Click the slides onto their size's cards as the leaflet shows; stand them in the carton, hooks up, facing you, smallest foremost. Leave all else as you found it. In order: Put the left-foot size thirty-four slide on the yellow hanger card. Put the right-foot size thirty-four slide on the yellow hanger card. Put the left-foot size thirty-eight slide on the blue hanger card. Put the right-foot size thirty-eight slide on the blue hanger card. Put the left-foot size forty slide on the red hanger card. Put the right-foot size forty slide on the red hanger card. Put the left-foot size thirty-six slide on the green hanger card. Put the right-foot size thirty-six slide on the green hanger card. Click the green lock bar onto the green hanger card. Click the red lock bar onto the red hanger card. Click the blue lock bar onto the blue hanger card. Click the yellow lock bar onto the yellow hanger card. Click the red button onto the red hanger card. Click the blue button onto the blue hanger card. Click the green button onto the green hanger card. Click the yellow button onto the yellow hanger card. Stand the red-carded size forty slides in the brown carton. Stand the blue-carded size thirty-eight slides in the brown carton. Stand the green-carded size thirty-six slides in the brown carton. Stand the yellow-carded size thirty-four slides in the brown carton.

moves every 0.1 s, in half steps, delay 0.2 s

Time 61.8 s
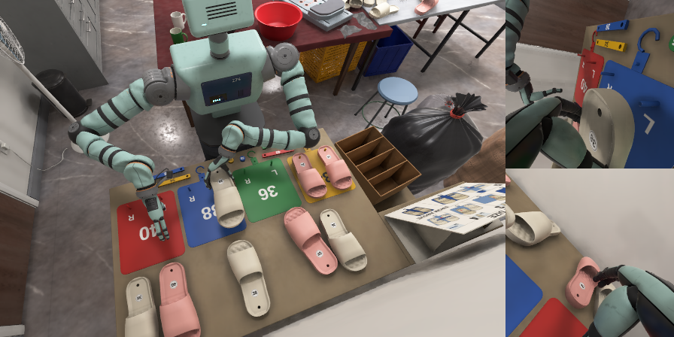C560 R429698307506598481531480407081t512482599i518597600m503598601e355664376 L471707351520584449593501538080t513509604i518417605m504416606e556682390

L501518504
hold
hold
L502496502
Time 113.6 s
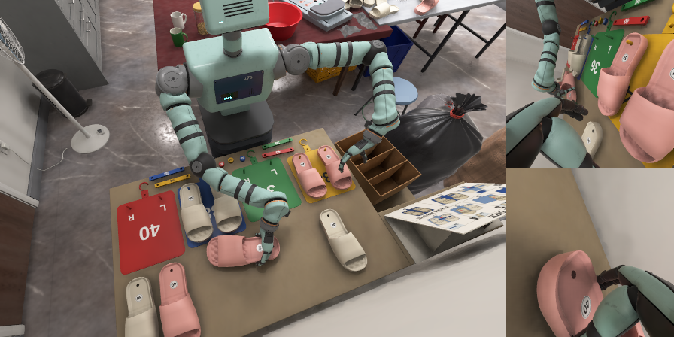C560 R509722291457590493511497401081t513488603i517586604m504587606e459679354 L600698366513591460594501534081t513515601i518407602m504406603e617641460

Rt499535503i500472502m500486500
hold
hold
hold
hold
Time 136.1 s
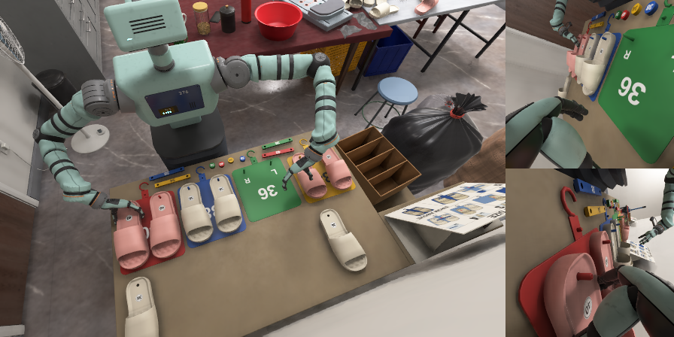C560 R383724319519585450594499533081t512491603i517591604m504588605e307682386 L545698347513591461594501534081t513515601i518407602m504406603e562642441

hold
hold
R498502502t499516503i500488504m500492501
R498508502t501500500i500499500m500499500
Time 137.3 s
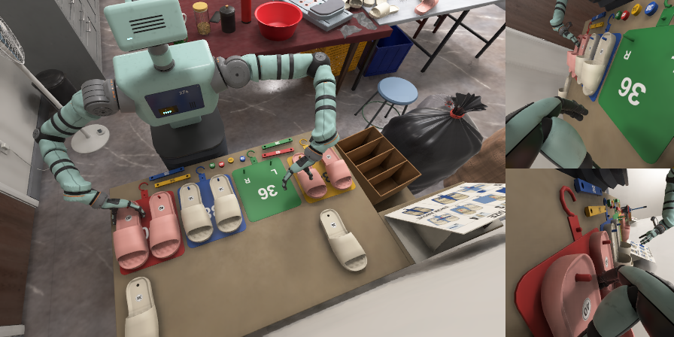C560 R383725319518585450594499533081t513484601i518596601m504594603e307682386 L545698347513591460594501534081t513515601i518407602m504406603e562642441

R500484500t500501501i500496503
R500454500
R502426498t500503502i500498502m500498501
R504410489t500504502i500501500
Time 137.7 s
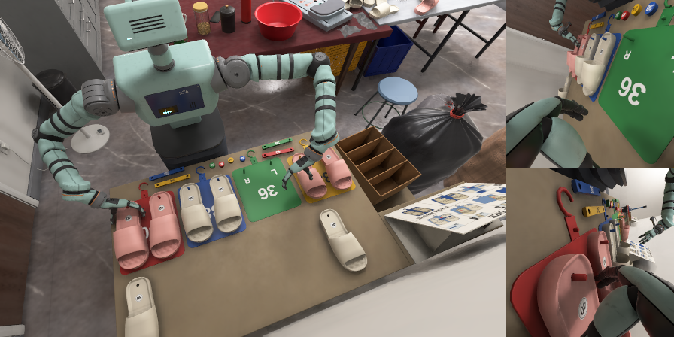C560 R383722319518585450594499533081t513482600i518598599m504596602e307681386 L545698347513591460594501534081t513515601i518407602m504406603e562642441

R512418467t500502501i500497502
R525448437e519484423
R533474413500498498500e537508412
R536488404e549516410
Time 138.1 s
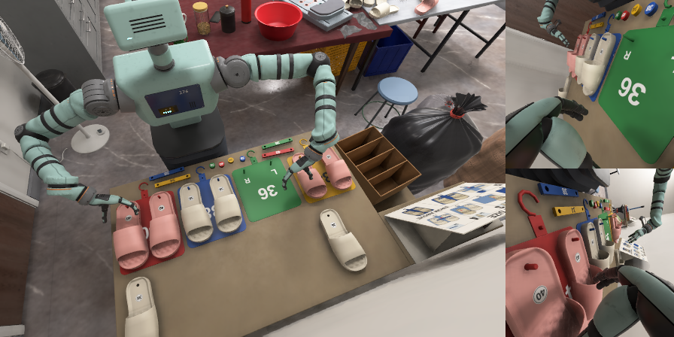C560 R385705313518585450594500533081t513485601i518596601m504594603e304670378 L545698347513591460594501534081t513515601i518407602m504406603e562642441

R536494404e556520415
R538496406e563522420
R538496406e569520422
R538496406498500500500
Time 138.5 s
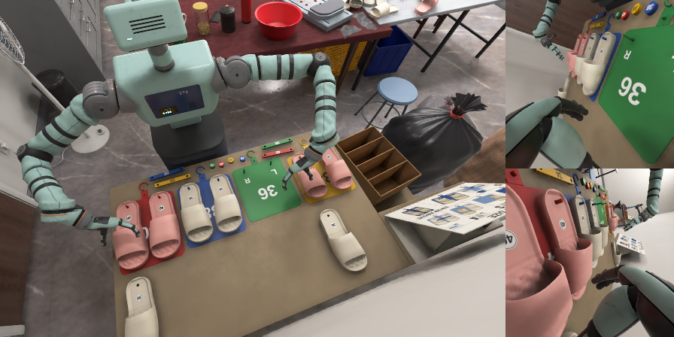C560 R393703292519585451594499534081t513485601i518593602m504594603e314673359 L545698347513591461594501534081t513515601i518407602m504406603e562642441

R538498406
R538498406
R536502406498500500500
R536510406
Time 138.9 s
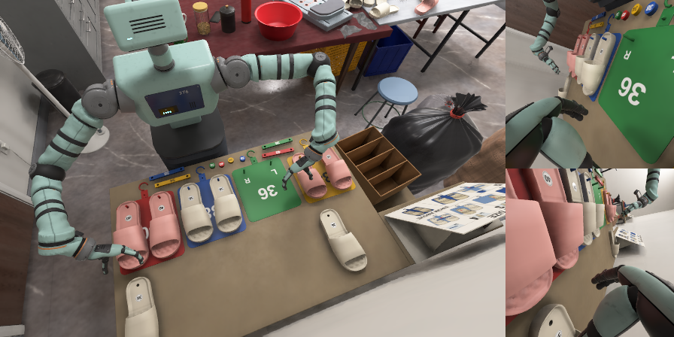C560 R402703271519585451594498535081t513485601i518593602m504594603e330676342 L545698347513591460594501534081t513515601i518407602m504406603e562642441

R531526425496500501500
R521548458
R509550482
R501528496
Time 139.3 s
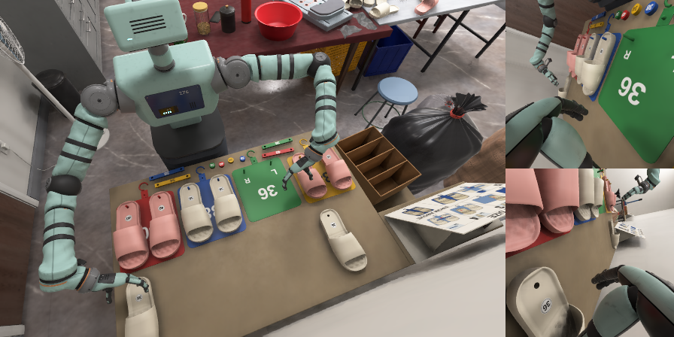C560 R409708252520585451594498535081t513485601i518593602m504594603e349674330 L545698347513591460594501534081t513515601i518407602m504406603e562642441

hold
R498500502500500500500
hold
hold
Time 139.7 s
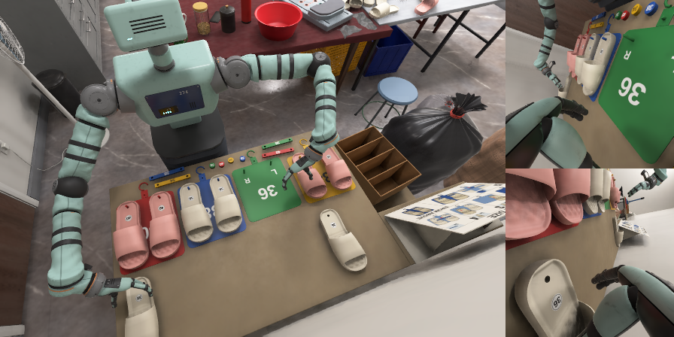C560 R410713251520584450594499535081t513485601i518593602m504594603e354676330 L545698347513591460594501534081t513515601i518407602m504406603e562642441

R500526502
R501552504500498502500
R501554504
R500544502
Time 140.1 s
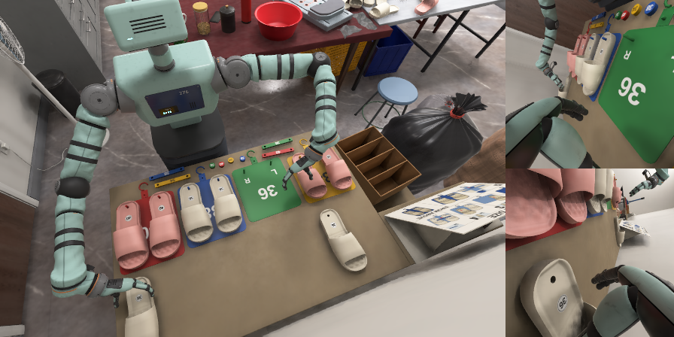C560 R410718251520585451594499535081t513485601i518593602m504594603e355677330 L545698347513591460594501534081t513515601i518407602m504406603e562642441

R500524502
R498504502
hold
Rt500504502i500496502m500496502
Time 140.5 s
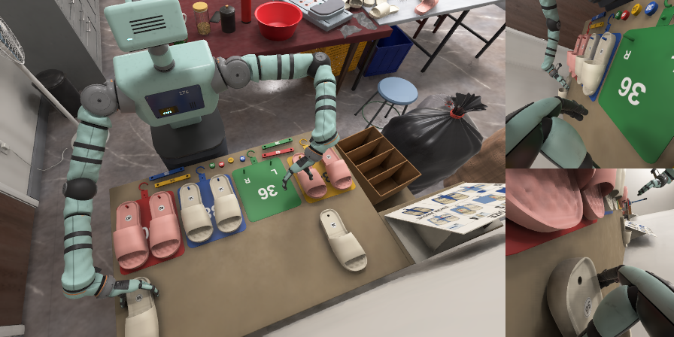C560 R410726251520585451593499536081t513485601i518593602m504594603e359680330 L545698347513591460594501534081t513515601i518407602m504406603e562642441

Rt500511503i500491503m500491502
Rt500514503i500487503m500487502
Rt500512502m500488501
Rt500499500i500498501m500488500
Rt500502500i500494501m500499500
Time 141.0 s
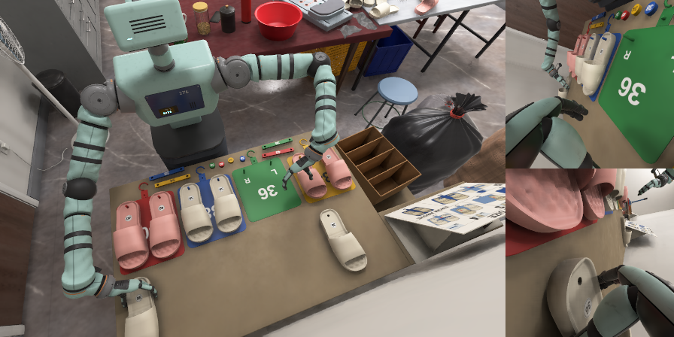C560 R410726251519585451593500536081t513493604i517586605m504586605e359680330 L545698347513591460594501534081t513515601i518407602m504406603e562642441

Rt500521502i500483502m500494500
Rt501541500i499473500m500490500
Rt502545498i499472499m500487500
Rt502546498i499468497m500481498
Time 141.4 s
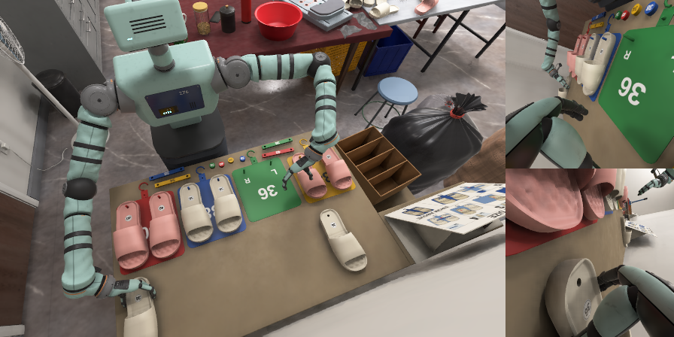C560 R410726251519585451593500536077t513492603i518581606m504582605e359680330 L545698347513591460594501534081t513515601i518407602m504406603e562642441

Rt502549497i500466496
hold
Rt502549498
R498492502
R498464502
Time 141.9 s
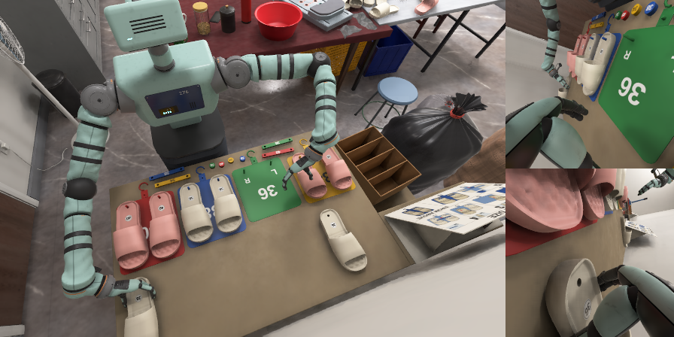C560 R410726251519585451593500536075t513494604i518580605m504582605e359680330 L545698347513591460594501534081t513515601i518407602m504406603e562642441

R499432504
R501410508
R507402519
R525424546
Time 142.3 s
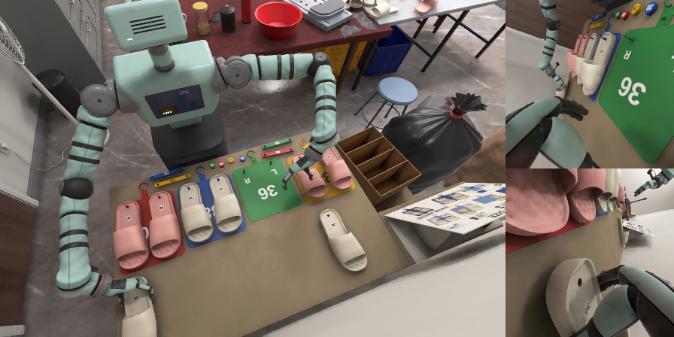C560 R410719251519585451593500536075t513494604i519580605m504582605e356678330 L545698347513591460594501534081t513515601i518407602m504406603e562642441

R540456574500500498500
R549480589
R554492594
R554498596
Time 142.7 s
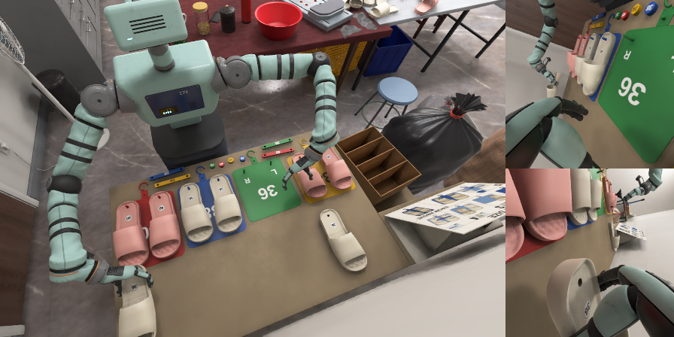C560 R416703260519585450593500535075t513494604i519580605m504582605e347676332 L545698347513591460594501534081t513515601i518407602m504406603e562642441

R554500596500500500500
R554498594
R554498594
R552498596502500498500
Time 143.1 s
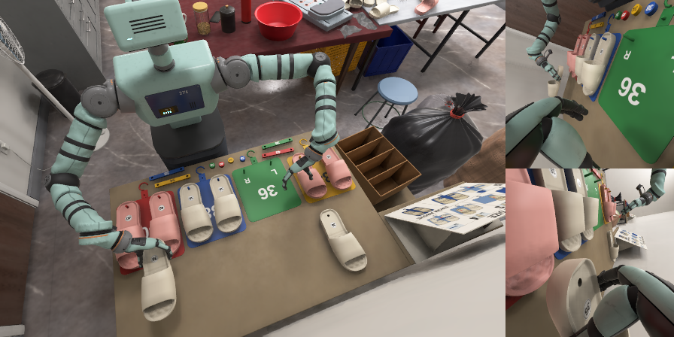C560 R427703281518584449594501535075t513494604i519580605m504582605e342679336 L545698347513591460594501534081t513515601i518407602m504406603e562642441

R552498596
R554498594t503548497i498467496
R553496592
R552496594500500500500
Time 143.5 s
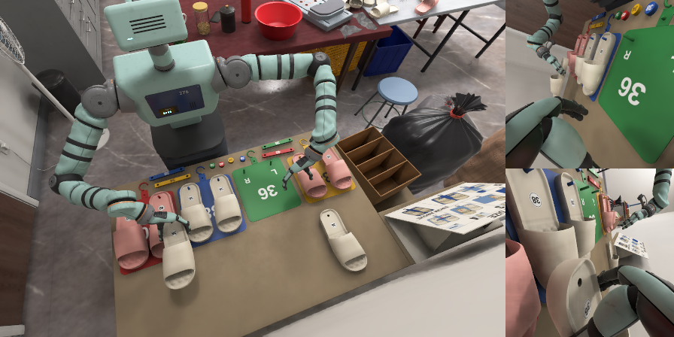C560 R439703302518584449594500534075t513494604i519580605m504582605e344683337 L545698347513591460594501534081t513515601i518407602m504406603e562642441

R552498594
R552498594e562534503
R552496594e570534508
R552496594e575530509
